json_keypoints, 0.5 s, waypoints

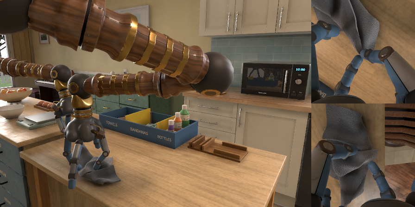R 352 -44 46, 0 0 -100, -60 80 0, 40, tips 0 -30 179, 138 0 162, 0 29 179, -139 0 161. L 442 142 76, 0 -31 -95, -97 23 -8, 1, tips 0 5 176, 75 0 179, -1 -15 178, -139 0 161. Base. Camera -70 -678 437, 77 60 -23, 61 -79 0
{"right": {"points": [351.7, -43.9, 166.4, 369.5, -68.1, 46.4, 333.8, -20.3, 46.3], "thumb": [0.0, -29.9, 178.9], "index": [137.7, -0.1, 161.8], "middle": [0.1, 29.3, 178.6], "ring": [-139.3, -0.2, 161.1]}, "left": {"points": [442.1, 179.5, 189.8, 432.4, 144.5, 74.9, 452.5, 139.7, 76.6], "thumb": [0.0, 5.2, 175.6], "index": [74.6, 0.2, 178.8], "middle": [-0.8, -15.2, 177.6], "ring": [-139.0, -0.2, 161.4]}, "base": [0.0, 0.0, 0.000]}

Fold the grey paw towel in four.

{"right": {"points": [356.4, -42.3, 206.9, 374.0, -66.7, 87.0, 338.8, -18.6, 86.8], "thumb": [0.0, -30.1, 178.9], "index": [138.2, -0.1, 161.7], "middle": [0.2, 28.9, 178.3], "ring": [-139.0, -0.2, 161.6]}, "left": {"points": [442.4, 185.1, 190.1, 432.9, 151.6, 74.8, 452.3, 147.0, 76.3], "thumb": [0.0, -4.8, 168.9], "index": [74.3, 0.2, 179.0], "middle": [0.2, -2.1, 170.4], "ring": [-139.1, -0.2, 161.4]}, "base": [0.0, 0.1, 0.000]}
